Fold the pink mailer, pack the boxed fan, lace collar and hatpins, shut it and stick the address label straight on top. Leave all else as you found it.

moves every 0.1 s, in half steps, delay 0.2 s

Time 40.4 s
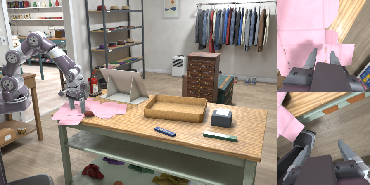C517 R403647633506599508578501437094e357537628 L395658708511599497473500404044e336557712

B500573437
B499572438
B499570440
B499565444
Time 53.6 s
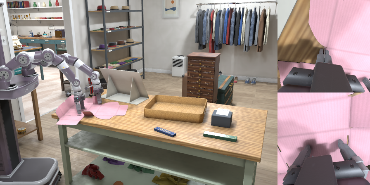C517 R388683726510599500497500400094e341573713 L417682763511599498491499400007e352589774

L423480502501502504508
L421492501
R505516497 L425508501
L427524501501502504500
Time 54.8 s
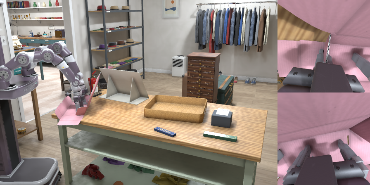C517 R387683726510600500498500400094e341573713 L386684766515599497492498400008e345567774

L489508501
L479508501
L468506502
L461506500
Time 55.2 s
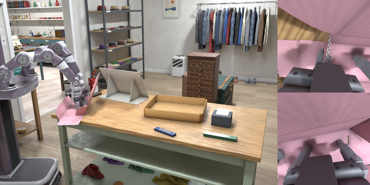C517 R387683726509600500498500400094e341573713 L386685766515599497492499400007e345567774

L465508501
L475508501
L481510501
hold
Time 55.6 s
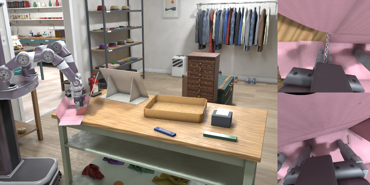C517 R387683726509600500498500400094e341573713 L382685766515599498492499400008e344565773

hold
L475508500
L465508499
L459506499
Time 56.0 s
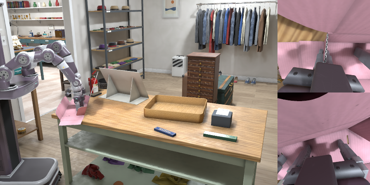C517 R387683726509600500498500400094e341573713 L381685766515599498492499400008e343565773

L459506499
L467508499
L475510500502504501505
hold
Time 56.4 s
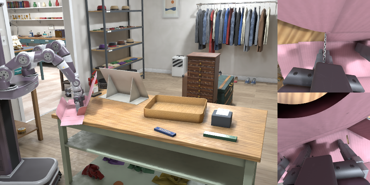C517 R387683726509600500498500400094e341573713 L376685766514599498493499400010e342563773

hold
hold
hold
L487510501503506503500
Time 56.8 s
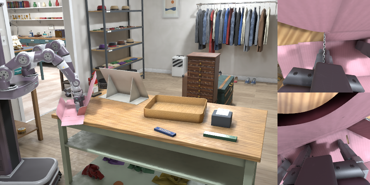C517 R387683726509600500498500400094e341573713 L375685765515599498493499400010e342563772

hold
hold
L478508498
L468508497
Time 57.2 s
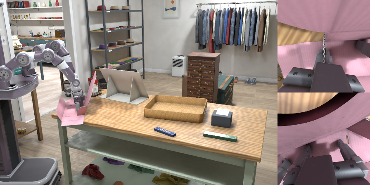C517 R387683726509600500498500400094e341573713 L375685765515599498493499400010e342563772

R501500498500500500500 L502500499500500500500
hold
L512500501
hold
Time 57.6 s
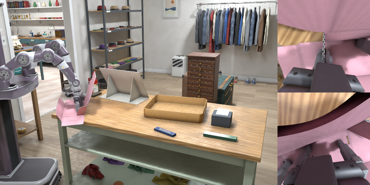C517 R387683726508600500500500400094e341572713 L373685765515599497494498400010e341562772

hold
L498500506504502499521
hold
hold
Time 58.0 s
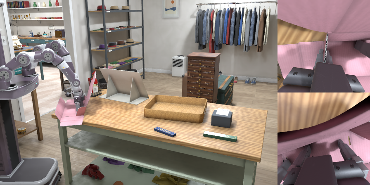C517 R387683725508600500499500400094e341572713 L375685765514599497494497400009e342563772

hold
R498500501
hold
L501498502
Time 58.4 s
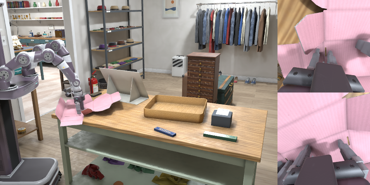C517 R387683725508600500498500400094e341572713 L374685765514599498494499400029e342563772

L500480500
L500454500499500498540
L499434502496496501540
L498428506495490505533
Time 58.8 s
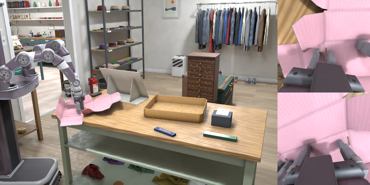C517 R387683726508600500498500400094e341572713 L375684765514599498493499400030e341562772

L503426511490480508500
L510426517483474510500
L528442520475476508500
L551462524468482502500
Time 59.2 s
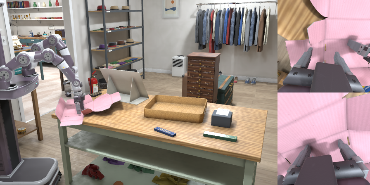C517 R387683726509600500498500400094e341572713 L375669767513599495501495400074e335551776

L571484528466490495500
L583496529464494488500
L559502518476496489500
L525502509489498493500
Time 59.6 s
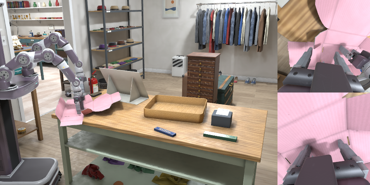C517 R387683726508600500498500400094e341572713 L385661771512596477514475404074e336550786

hold
L499498498
hold
L501500498
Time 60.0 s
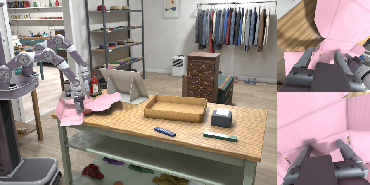C517 R387683726509600500498500400094e341572713 L393662774517593466514464408074e338554791

R499502498 L508522502496500499500
R499504498 L519550505492500500500
L521570506490500499500
R498506499 L516574502490500499500
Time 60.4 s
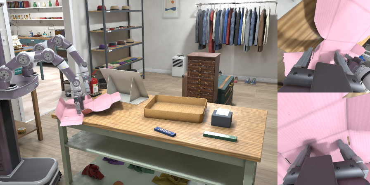C517 R387683726509600500498500400094e341572713 L394663774517592465515463408074e340556791

L509554490496500499500
L505530474504500499474
L503516472518500501500
L502512478530500504460
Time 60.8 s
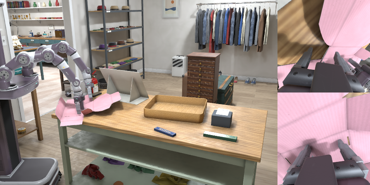C517 R387683726508600500498500400094e341572713 L397677774516590460515458411074e346569794

L502508484538498506480
L501506488540498507488
L502504492538500506500
L501504498538500506500
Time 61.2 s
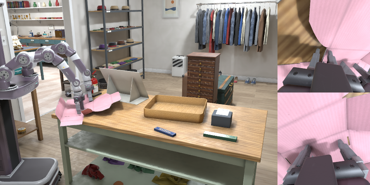C517 R387683726508600500498500400094e341572713 L398680769514596477515475404028e347569784

L500502500528500503500
L500500500514500502491
L500500500
hold
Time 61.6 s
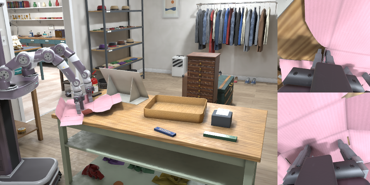C517 R387683726508600500498500400094e341572713 L398681768510599501516499401017e347571775

L499500502501500498500
hold
hold
hold
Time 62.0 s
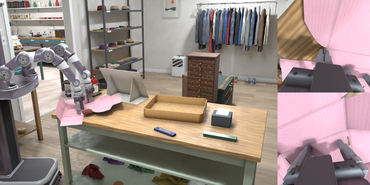C517 R387683726508600500498500400094e341573713 L398681768511599502516501401007e347571775

hold
L498498501
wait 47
R498502499
R492472498
R488434497501500498500 L499500502
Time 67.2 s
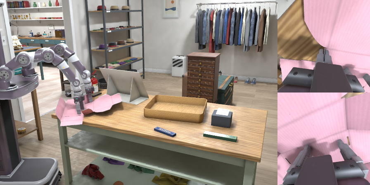C517 R387683726508600500498500400094e341572713 L398681768511599502516500401007e347570775

R499436504501500490500
R513474514499500479500
R523500521499500473500 L513496497500506500500
R525506523500500471500 L533494494500512500500
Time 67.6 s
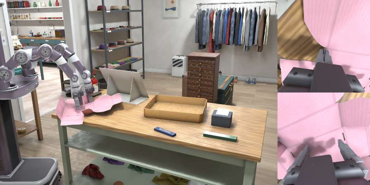C517 R386674726513599500498500400094e337564713 L398681768511599502516501401007e347571775

R516502519499500479500 L543494493500516500500
L544496491500518500500
L544496489501518498500
L544496489501518498500
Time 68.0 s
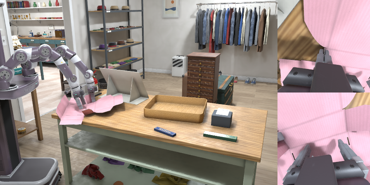C517 R391675730529596499498500400094e335565716 L405680767510599501507500400007e349574775

L529498491501512498500
hold
hold
R498498499
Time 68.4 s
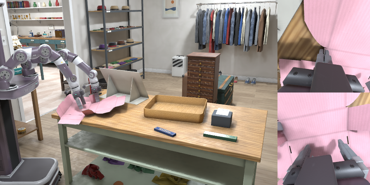C517 R391675730529596499498500400094e335565716 L413680766510599500497501400007e351582775

hold
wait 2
R497500497 L499498498
hold
hold
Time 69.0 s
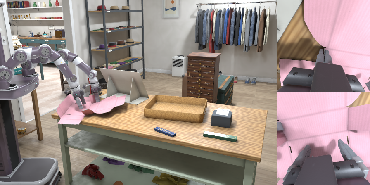C517 R391675730529596499498500400094e335565716 L413680765511599500497501400007e351582774

hold
R501518498501500498500
R504538499
R504540499501502498500
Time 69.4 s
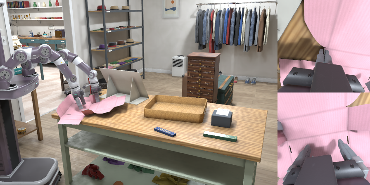C517 R391675730529596499498500400094e335565716 L413680765511599500497501400007e351582774

R502530499
R501520498501500498500
R499518498 L494496500
R499520498 L479488503
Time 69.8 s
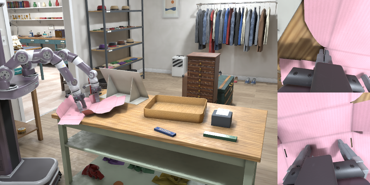C517 R392682730530595499497500400094e337571716 L413680765511599500497501400007e351582774

L462482504
L447484504
L443490503502500501500
L443498503
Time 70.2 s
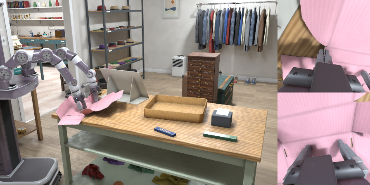C517 R392682730531595499497500400094e337572716 L410678765512599500496500400007e350577774

L443504503
L443510503499500502500
L443518503
L447524504
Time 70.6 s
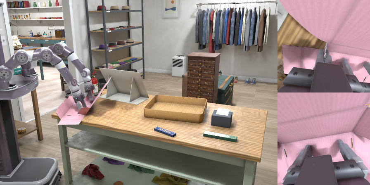C517 R392682730531595499498500400094e337572716 L399677766513599500496501400007e346568774

L451528503501498502500
L468520502
L483510502
L494504500501500502500
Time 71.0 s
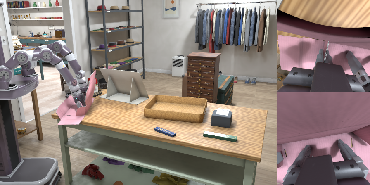C517 R392682730531595499498500400094e337572716 L389681766514599500496500400008e344565774

hold
L496502501
L496504501
L489510501
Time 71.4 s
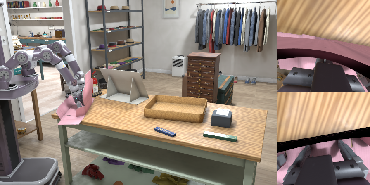C517 R392682730531595499498500400094e337572716 L388682766514599500496501400007e344565773

L485518500
L487524501
L495524503
L498520501
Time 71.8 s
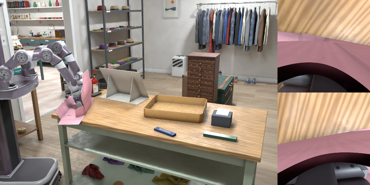C517 R392682730531595499498500400094e337572716 L386683766514599500496501400008e344566773

hold
hold
hold
hold
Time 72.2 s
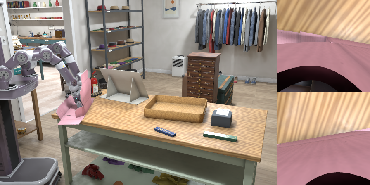C517 R392682730531595499498500400094e337572716 L385685767514599500496500400008e345567773

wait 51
R499518498
R494504498
R487490494501500502500
R467470477507500514500
R451452458512498526460
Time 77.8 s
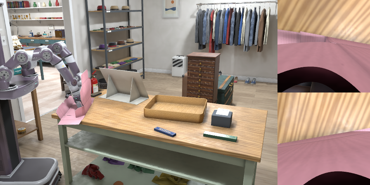C517 R392682730531595499498500400094e337572716 L385685767514599500496500400007e345567773

R441456441517498529460
R444464433523498523460
R451474420526500511460
R456486411527500501460
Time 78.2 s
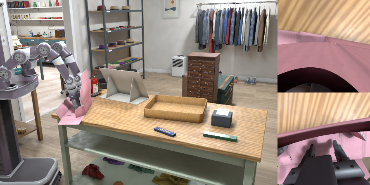C517 R382674720516598508498509400052e337561709 L385685767513599500496501400007e345567773

R467494406526502497478
R479494403526502497500
R496494401526502497500
R508494401526502497500
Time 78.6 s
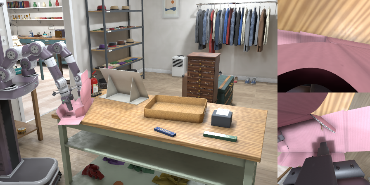C517 R374672702515595527498528404000e332557690 L385685767513599500496501400007e345567773

R523498409524502496500
R541500424522502494500
R570508457521504491500
R589516493517506490500
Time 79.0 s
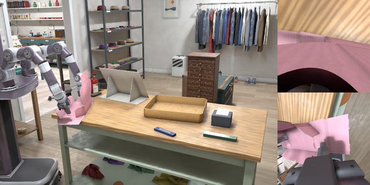C517 R377671682518588544498545411000e331561671 L385685767513599500496501400007e345567773

R581522528515506492500
R557522549513506491500
R521520562508506492500
R488518569504506493500
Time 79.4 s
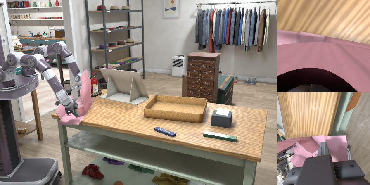C517 R393674681524581554498556417000e337574665 L385685767513599500496501400007e345567773

R467510568497508489500
R459502561487508486500
R463500560480508488500
R474500566477506492500
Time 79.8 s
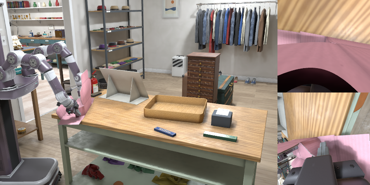C517 R390677694532578554498557418000e337575672 L385685767513599500496501400007e345567773

R491500570479506492500
R510500571482504491500
R530500566490504491500
R543498557494502492500
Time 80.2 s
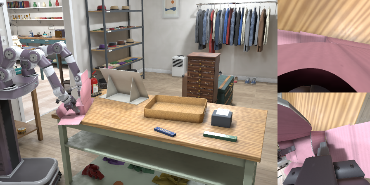C517 R387677706540582541497546411000e331570685 L385685767513599500496501400007e345567773

R532498534
R507496512500500500500
R459494497503494513500
R420492489501488525500
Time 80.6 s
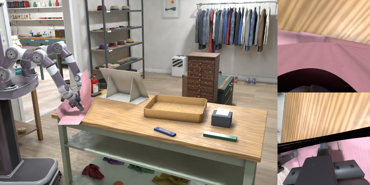C517 R393677717544582535498540409000e331572695 L385685767513599500496501400007e345567773

R409492469500486529500
R420492450501488527500
R441492426503492521500
R460494410502494515500
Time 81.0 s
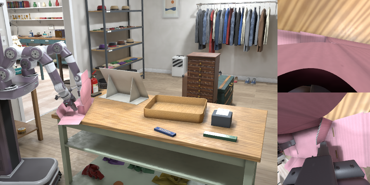C517 R379676713528588538498541409000e331565692 L385685767513599500496501400007e345567773

R468494402501494511500
R469494400500496508500
R465496406498498508500
R455498415498498506500
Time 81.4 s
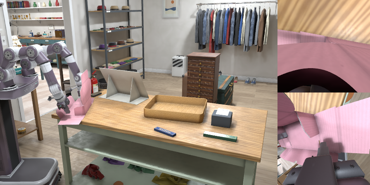C517 R370674694518590541498542409000e331561679 L385685767513599500496501400007e345567773

R433504449500498506500e483492456 Le502512499
R409512486502498509500
R398516508502496509500
R403514515500496506500
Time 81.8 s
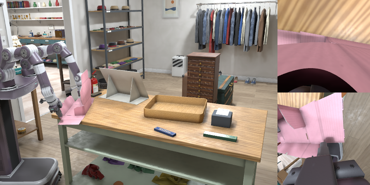C517 R359675680514590541498542409000e328560667 L385685766513599500496501400007e344567773

R437510510501498504500
R474504505
hold
hold
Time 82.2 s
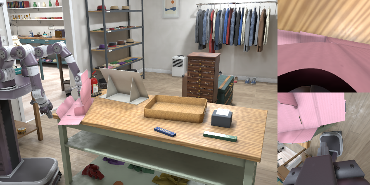C517 R343677682511590542498543410000e323559665 L385685767513599500496501400007e344567773

hold
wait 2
R501500502
hold
hold
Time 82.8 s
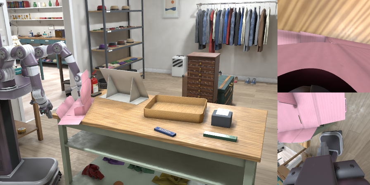C517 R343678682510590542498543410000e323559665 L385685766513599500496501400007e344567773

hold
R505508528
R512518557
R518520563498500499500
R528512549
